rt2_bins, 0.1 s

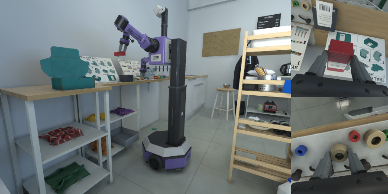R 444 -172 898, 14 0 -99, 0 100 0, 41. L 427 209 1184, 41 0 -91, 0 100 0, 57. Base. Camera -657 1360 975, 56 -81 -17, -82 -57 0

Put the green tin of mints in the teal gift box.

0 124 121 127 128 128 128 160 128 128 128 128 128 128 127 128 128 128
